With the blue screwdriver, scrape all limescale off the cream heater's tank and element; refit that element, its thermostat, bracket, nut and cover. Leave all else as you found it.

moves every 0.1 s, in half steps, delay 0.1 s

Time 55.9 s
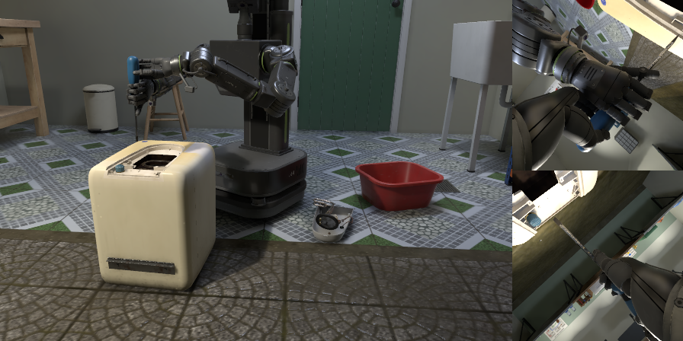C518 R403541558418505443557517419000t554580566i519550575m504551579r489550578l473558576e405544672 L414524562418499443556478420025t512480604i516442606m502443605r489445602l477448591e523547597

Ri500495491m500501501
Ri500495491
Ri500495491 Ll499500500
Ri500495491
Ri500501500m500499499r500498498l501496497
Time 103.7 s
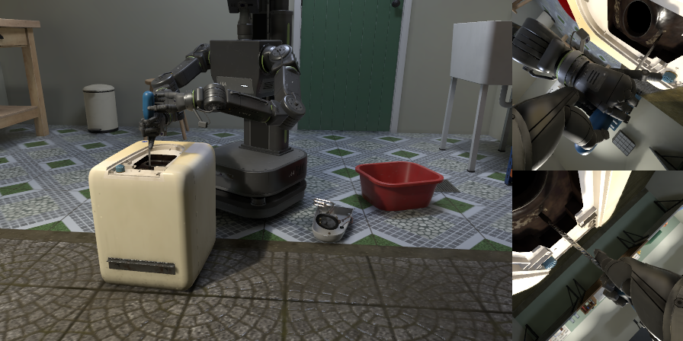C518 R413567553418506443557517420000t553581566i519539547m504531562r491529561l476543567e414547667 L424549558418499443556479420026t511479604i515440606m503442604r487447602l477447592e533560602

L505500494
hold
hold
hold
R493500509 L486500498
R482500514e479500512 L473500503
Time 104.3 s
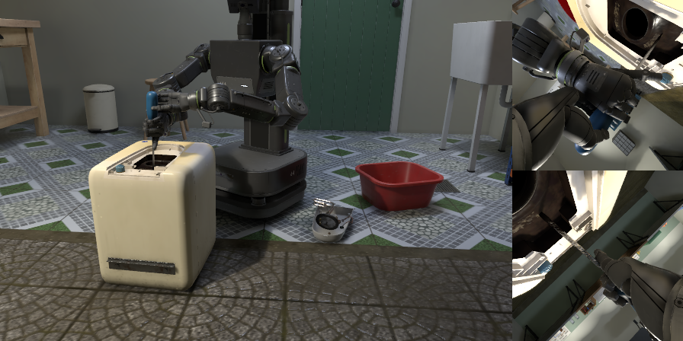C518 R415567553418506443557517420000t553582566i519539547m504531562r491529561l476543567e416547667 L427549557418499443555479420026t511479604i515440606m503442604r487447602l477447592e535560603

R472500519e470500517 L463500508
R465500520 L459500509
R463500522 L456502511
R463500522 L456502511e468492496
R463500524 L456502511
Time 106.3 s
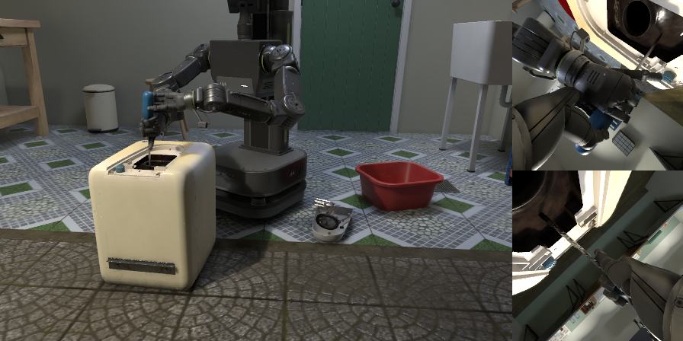C518 R413567553418506443557517419000t553581566i519539547m504531562r491529561l476543567e415547667 L424549557418499443555479420026t511479604i515440606m503442604r487447602l477447592e533559602

hold
hold
hold
hold
R493500511 L484500500
R480500514 L471500503
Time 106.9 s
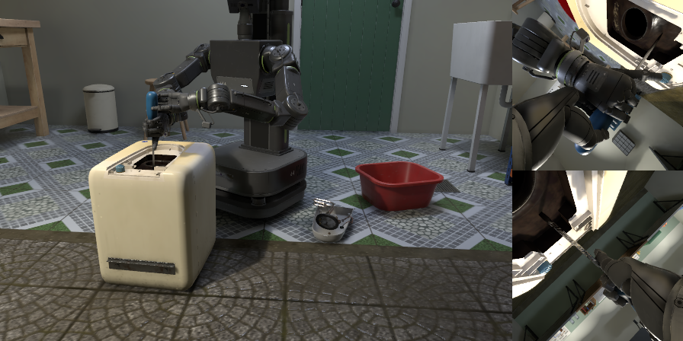C518 R415567553418506443557517420000t553582566i519539547m504531562r491529561l476543567e416547666 L427549557418499443555479420026t511479604i515440606m503442604r487447602l477447592e535560603

R468500518e468500516 L461500508
R461500520 L455500507
R461500520 L455502509e464492496
R461500522 L454502511
R461500524 L456502513
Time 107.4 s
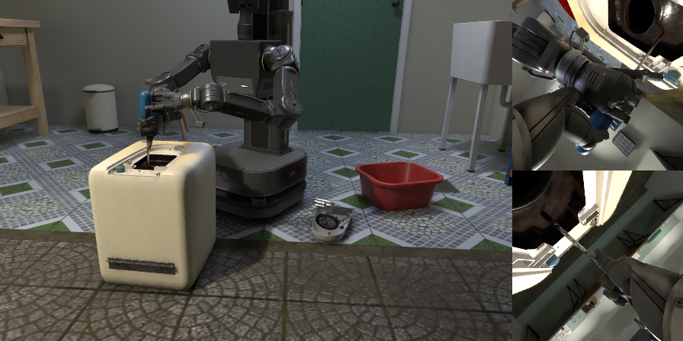C518 R409567554418507443557516419000t553582565i519539547m504531562r491529561l476543568e412546668 L421549559417499444555479419026t510479604i515440606m503442604r487446602l477447592e530559602

R463500526 L458502513
R473500523 L466502512
R486500518
R505500509 L500502496
R522500499 L518502488
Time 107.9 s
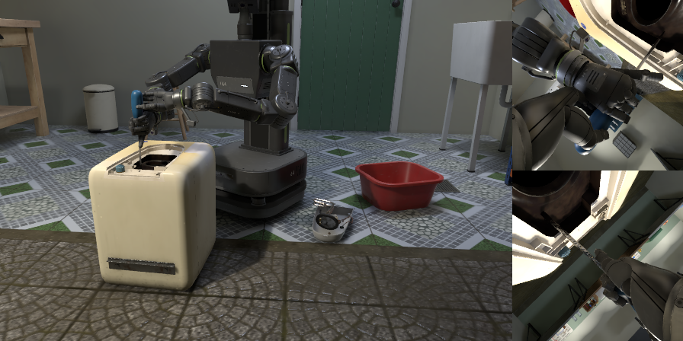C518 R403567558418507443557516419000t553582565i519539547m504531562r491529561l476543568e406546672 L414549562417499444555479420026t510479604i515440606m503442604r487446602l477447592e526559602

R537500492 L530502481
R546500489 L537502478
R547500491 L539502480
R551500494 L540502483
R551500496 L540502484
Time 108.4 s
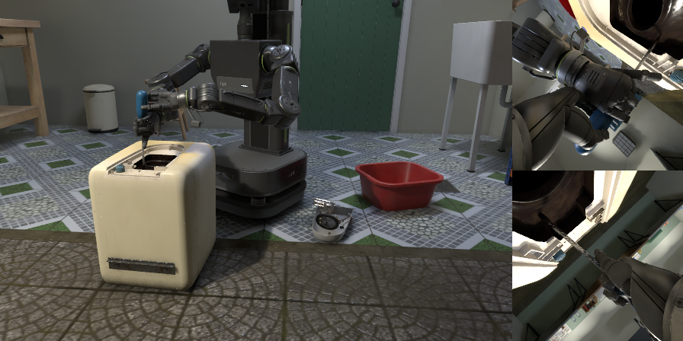C518 R407567556418506443557517419000t553581566i519539547m504531562r491529561l476543567e410546670 L419549560418499443556479420026t511479604i515440606m503442604r487447602l477447592e530559602

R551502496 L540502484
R538502498 L530502487
hold
hold
hold
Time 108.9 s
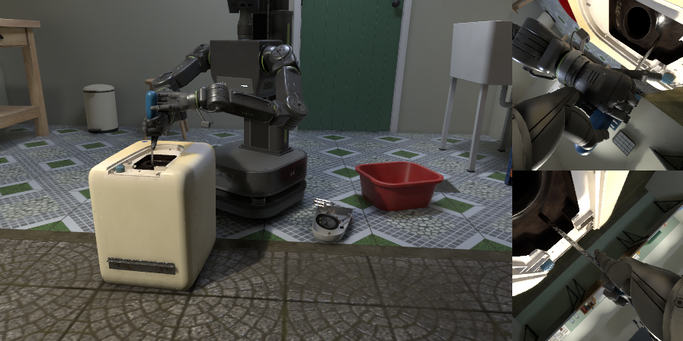C518 R414567554418506443557517419000t553581566i519539547m504531562r491529561l476543567e414547667 L426549558418499443556479420026t511479604i515440606m503442604r487447602l477447592e535560603

R507500507
hold
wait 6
R497484530 L486486520
R485472557 L475472545e503482490
R469470591e404504565 L461472580
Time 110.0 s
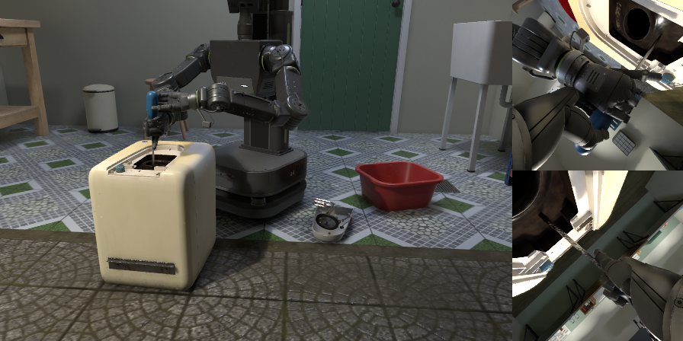C518 R415566554418506443557517419000t553581566i519539547m504531562r491529561l476543567e414547667 L426549559418499443556479420026t511479604i515440606m503442604r487447602l477447592e536560603

R461478614e394506584 L452480603
R457496624 L449498613
R458506620 L451508609
R472506589 L463508578
R485502557
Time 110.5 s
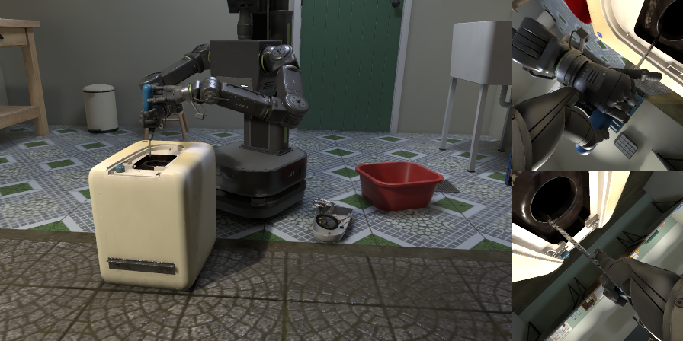C518 R407564573418506443557517420000t553582565i519539547m504531562r491529561l476543568e396548682 L418546577418499443556479420026t511479604i515440606m503442604r487447602l477447592e536558602

R497500528 L490502517
hold
L496500498
hold
hold
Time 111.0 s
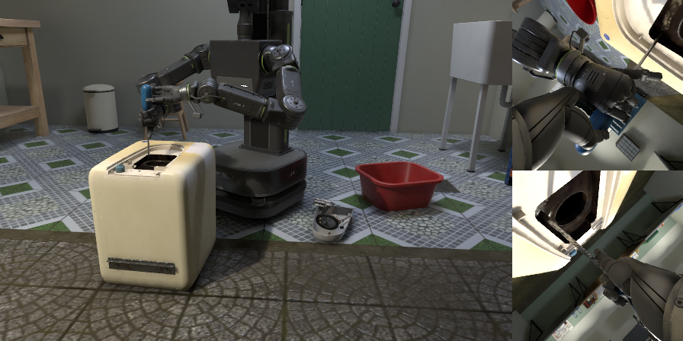C518 R404565579418506443557517420000t553582565i519539547m504531562r491529561l476543568e392549687 L416547583417499444555479419026t511479604i515440606m503442604r487447602l477447592e535559602

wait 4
R504496504 L495498493
R502496504 Lm500513496r502505498l500501500
L495500491
L495500493
hold
hold
R506496505
hold
R506498505
R506502505 L497504494
R506506505 L497508494
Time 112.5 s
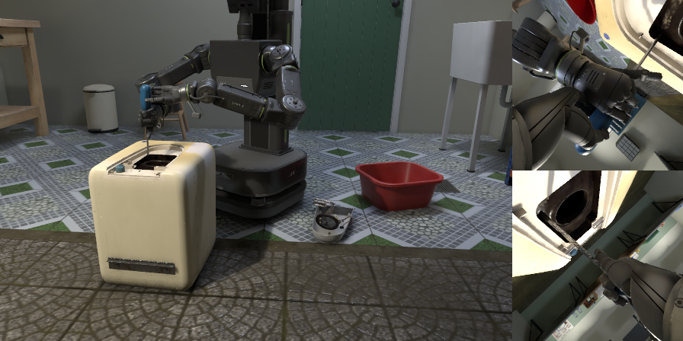C518 R404565579418506443557517419000t553582565i519539547m504531562r491529561l476543568e392549687 L415547583417499444555479419026t511479604i515440606m502442604r488446602l477448592e534559602

R506510505 L499512494
R507510505 L499514494
R507508507
hold
hold
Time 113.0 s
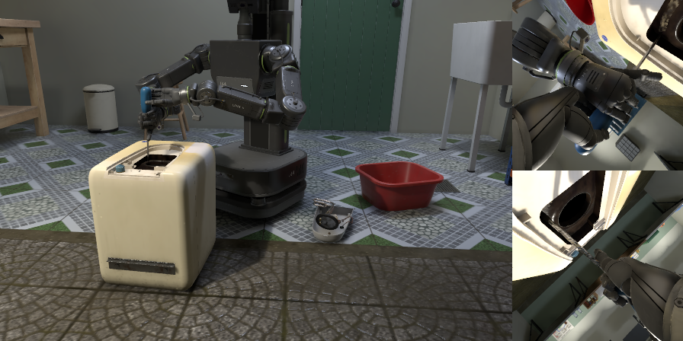C518 R404566579418506443557517419000t553582565i519539547m504531562r491529561l476543568e392550687 L416549583417499444555479419026t511479604i515440606m502442604r488446602l477448592e535560603

hold
hold
R506500505
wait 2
R517498508 L508502497
R531498512 L522502501
R541500513 L532502502
R547500511 L538502500
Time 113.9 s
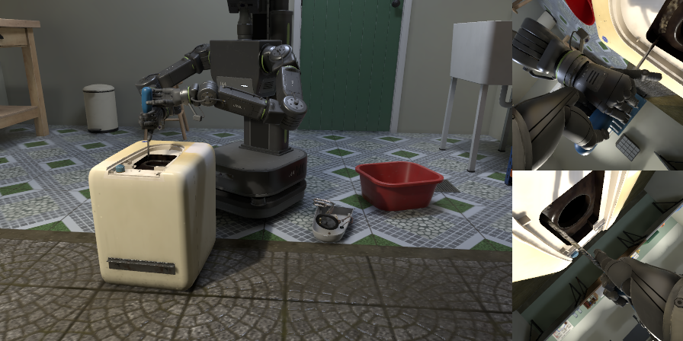C518 R405567579418506443557517419000t554581566i519539547m504531562r491529561l476543568e392551687 L417549583417499444555479419026t511479604i515440606m502442604r488447602l477448592e536560603

R547498509 L538500498
R549498508 L541500497i502530488r501504499l500499500
R550498504r500500496 L539500494
R550500502e518506484 L539500492
R550500500 L540502488i500529489
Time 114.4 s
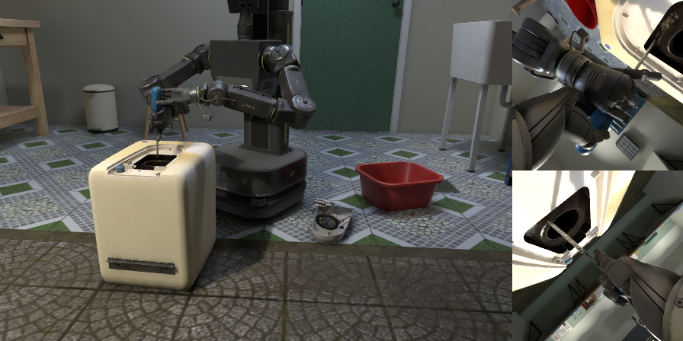C518 R413566580418506443557517420000t554581566i519539547m504531562r491529561l476543568e395552685 L425549584418499443556479419026t511479604i516440606m502442604r488447602l477448592e544559603

R548500500 L540502488
R549498496 L540502484
R545498495 L536504484t500459478i497527490l500501500
R534498500 L526504487
R519498506 L511504495
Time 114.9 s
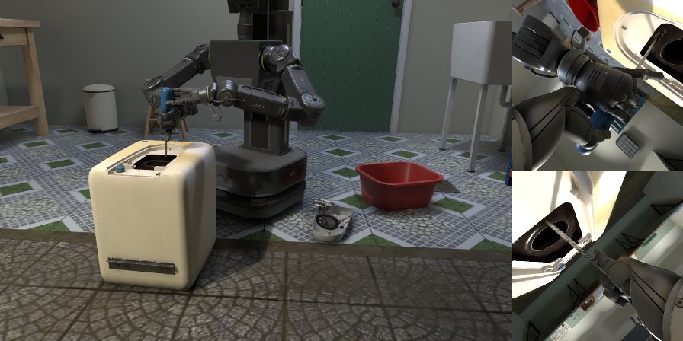C518 R421567579418506443557517419000t554581566i519539547m504531562r491529561l476543568e399553681 L432549583418499443556480419026t513479604i521439606m502443604r489447602l477447592e552557604

R499498512 L490504501
R484498516 L473504505
R472498517 L463504506
R466498516 L459504505
R462498514 L455504503
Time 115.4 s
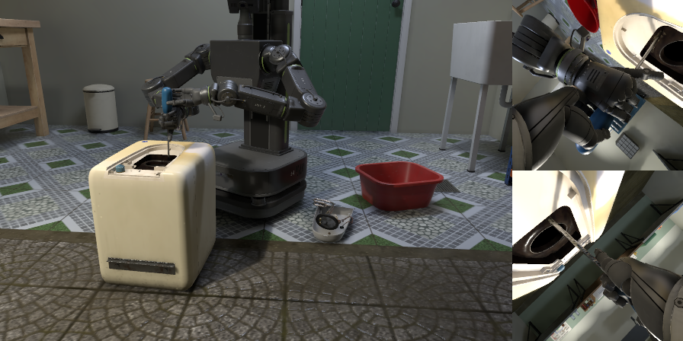C518 R420567580418506443557516419000t553582565i519539547m504531562r491529561l476543568e398553683 L431549584418499443556480419026t513479604i520439606m502443604r488447602l477448592e550558604

R460498512 L456504499
R461498508 L454504497
R461498508 L454504495
R459498503 L455504493
R460498501 L455504491
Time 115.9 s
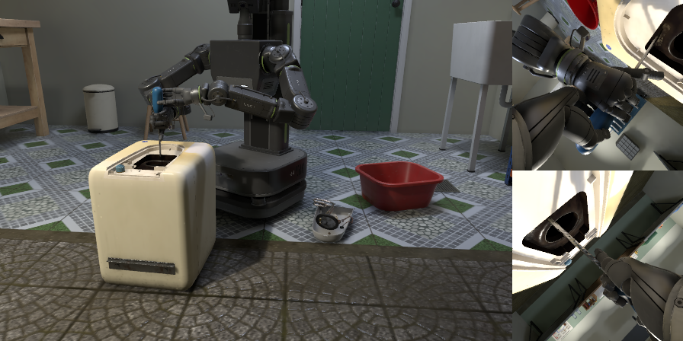C518 R413567580418507443557516419000t553582565i519539547m504531562r491529561l476543568e395552685 L424549585417499444555480419026t513479604i520439606m502443604r488447602l477448592e543559603

R460498499 L455504489
R462496498e485488510 L457504489
R474496499 L469504490
R484496502 L479504492
hold
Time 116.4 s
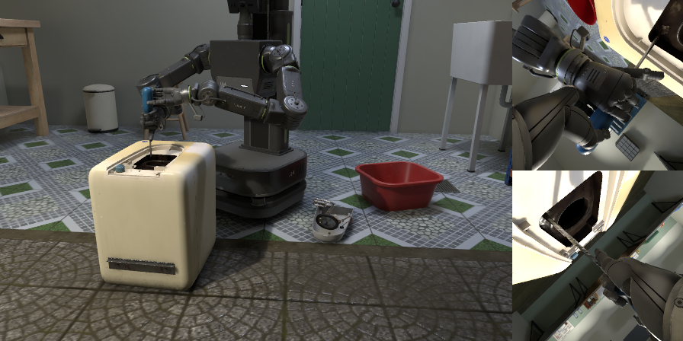C518 R405567579418507443557516419000t553582565i519539547m504531562r491529561l476543568e392550687 L416549584417499444555480419026t513479604i520439606m502443604r488447602l477448592e535560603

hold
hold
Li497528489l500499500
R507498505 L501504494
R518498504 L511504495
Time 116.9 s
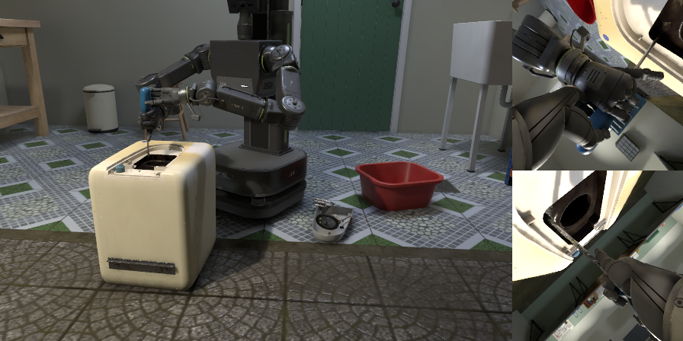C518 R404567579418506443557517419000t553582565i519539547m504531562r491529561l476543568e392550688 L415549584418499443556480419026t513479604i519439606m502443604r488447602l477448592e534560603

R532498506 L525502495
R542498505 L535502496
R548498506 L541502495
R550498506 L541502495
R550498504 L541502495
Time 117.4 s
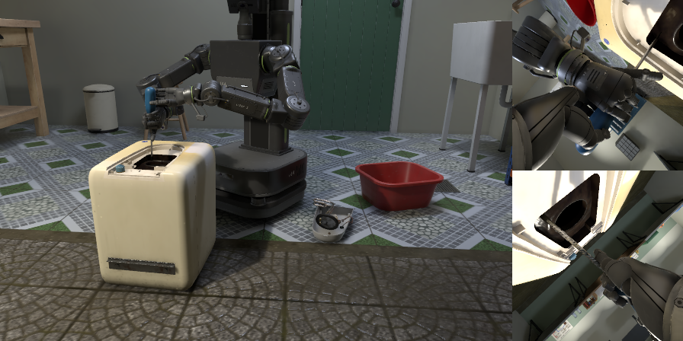C518 R408567579418506443557517419000t554581566i519539547m504531562r491529561l476543568e393551686 L420549584418499443556479419026t513479604i518439606m502443604r488447602l477447592e539560603

R550498504 L541504493
R550498502 L541504493i498529489m502513495l500501500
R550498500 L542504489
R551498498 L542504487
R549498496 L542506485i494527490
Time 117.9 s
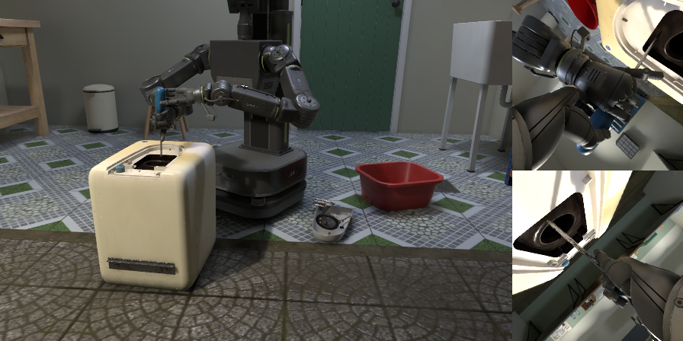C518 R416567579418506443557517419000t554581566i519539547m504531562r491529561l476543568e397552683 L428548583418498443556480419026t514479604i523439606m503443604r489447602l477448592e547558603

R547498495 L540506484t504458477i493528489m500511496r501506498l500499500
R534498502 L527506491
R519498512m500500494 L510502501
R500498518 L489500509
R484496520e480496518 L475500511t504460478i501530489m502513496l500501500
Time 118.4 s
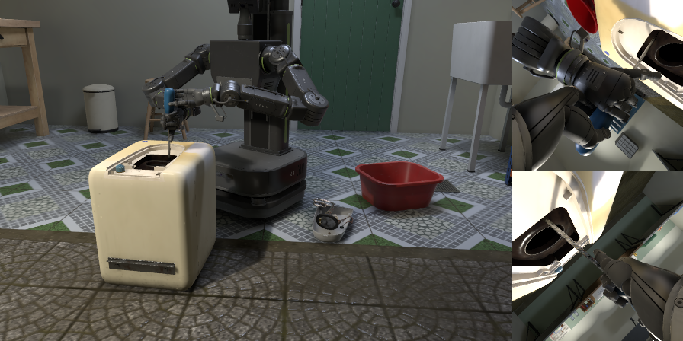C518 R423567578418506443557518420000t554581566i519539547m504530561r491529561l476543568e400554681 L435549582418499443556479420025t514479604i516439606m502443604r488448602l477447592e554557604

R472496519 L463500510
R466496516 L457500509
R462496514 L453500505
R460496512 L453500503
R461496508 L454500501t503459478i504530488l500499500
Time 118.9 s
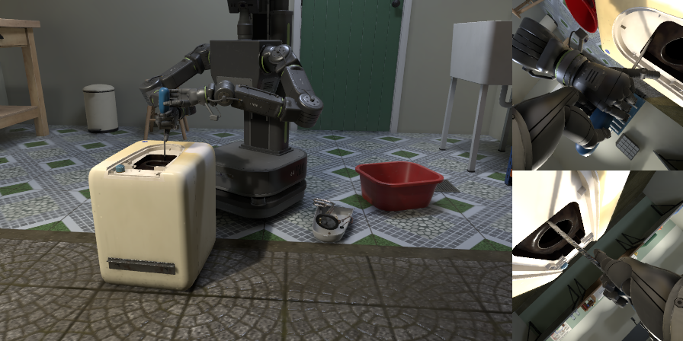C518 R417567580418506443557518420000t554581566i519539547m504530561r491529561l476543568e397552684 L429549584418499443555478420025t514479604i513440605m503443604r488448602l477448592e548558604

R461496506 L454500499
R461496504 L454500495
R462496502 L453502493t502459478i501529489m500512496r501505499
R460496499 L453502491
R462496498 L455502489
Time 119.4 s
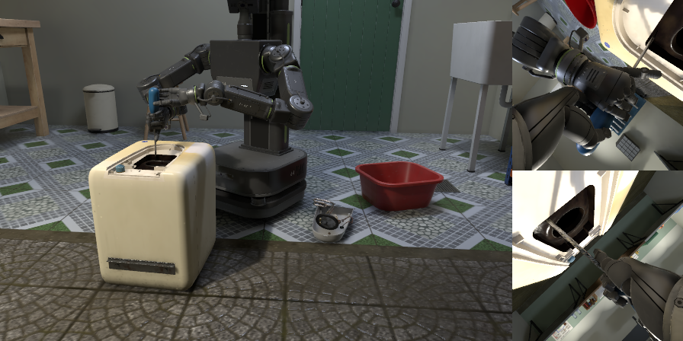C518 R409567581418506443557517420000t554581565i519539547m504530561r491529561l476543568e393551687 L420549585418499443555478420025t515479604i516440606m503443604r489448602l477447592e540560603

R474496499 L467500490
Lt501460478l500501500
L491500495
hold
hold
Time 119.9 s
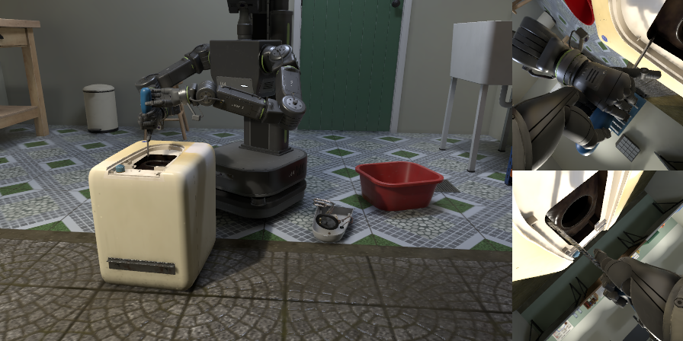C518 R404567580418506443557517420000t554581565i519539547m504530561r491529561l476543568e392550688 L415549584418499443555478420025t514479604i515440606m502443604r489448602l477448592e534560603

R517496506 L510502497
R531496508 L524502499t500460479r500505498l500499500
R543496507 L536502498
R547498507 L540502499
R550498506e516506486 L543502497
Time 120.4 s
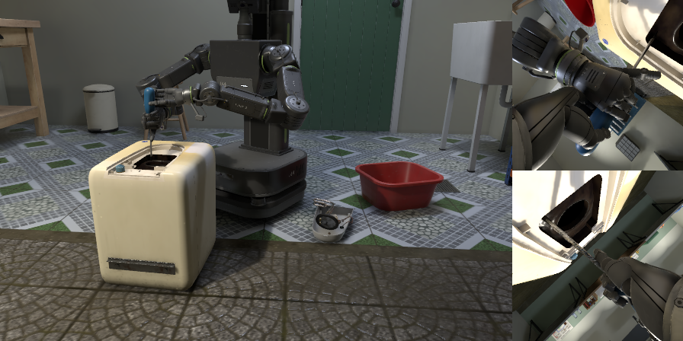C518 R407567580418506443557517420000t554581565i519539547m504530561r491529561l476543568e392551687 L419549584418499443556478420025t513479604i515440606m502443604r488448602l477448592e537560603

R550498506 L543502497
R552498504 L543502495
R552498502 L543502493
R551498498 L543502491
R551498496 L544500489
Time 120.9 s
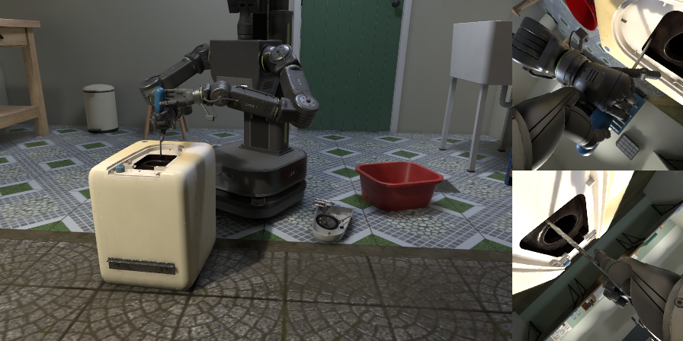C518 R416567580418506443557517420000t554581566i519539547m504530561r491529561l476543568e396552684 L427549584418498443556478420025t513479604i515440606m502443604r488448602l477447592e546559603

R549498494 L542500487
R545498493 L538500484
R527498497r500500496 L518502488t499460478r501504499l500501500
R504498502 L495502493
R483498508 L474502501
